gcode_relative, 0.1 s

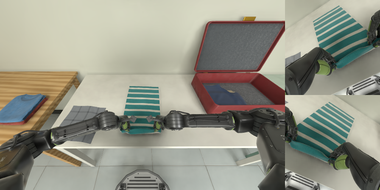R 378 -81 41, -21 21 -96, 98 0 -22, 0, tips 18 42 124, 22 58 127, 4 55 126, -13 48 122, -27 49 109. L 377 90 42, -22 -20 -96, -98 1 22, 0, tips 18 -43 123, 22 -58 126, 4 -57 125, -12 -51 122, -27 -53 109. Base. Head 0 46. Camera 103 0 624, 69 0 -72, 0 -100 0

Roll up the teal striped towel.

T1 G91 G1 X-0.6 Y0.2 Z-0.4
